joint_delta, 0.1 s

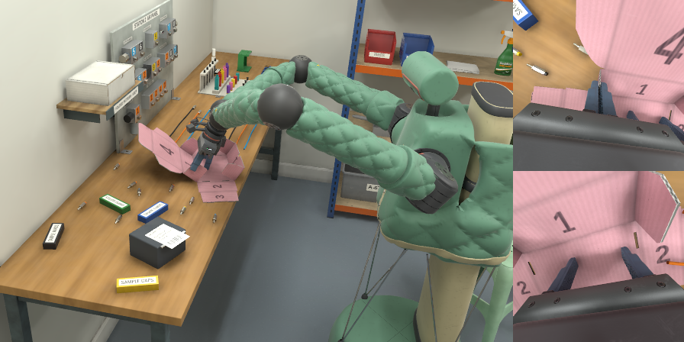R joints 100 41 -101 105 -96 74 -129, 819 -129 17, 25 7 -97, 25 -97 0, 80. L joints 123 20 -126 102 88 -62 95, 833 19 66, 43 12 -89, 26 -97 -1, 4. Torso joints 457. Base. Camera 460 1754 990, 8 -88 -46, -99 -12 6

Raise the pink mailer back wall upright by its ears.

R497503497507496498506499 L501502506554405484589502 B500500500
